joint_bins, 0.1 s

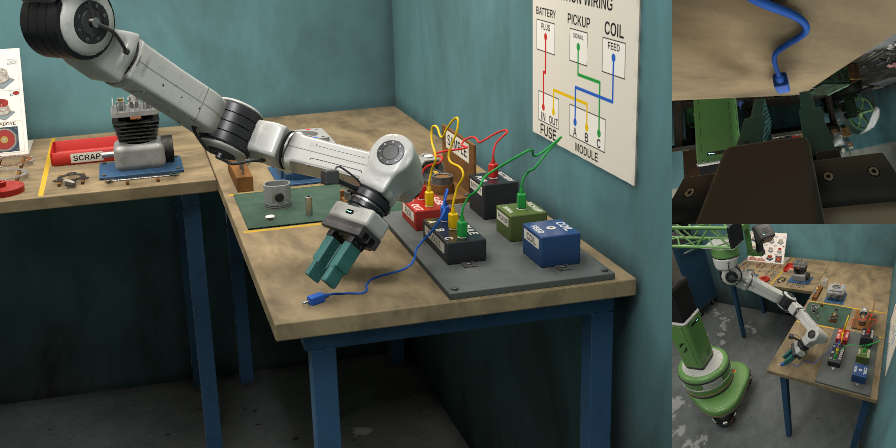R joints -31 53 91 75 -96 -100 -66, 657 -188 43, -69 -23 -69, 32 -95 0, 32. Torso joints 457. Base. Camera 144 -1731 631, 32 90 -30, 94 -34 -5

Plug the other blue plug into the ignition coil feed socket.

129 126 129 126 129 129 130 86 128 128 128 128
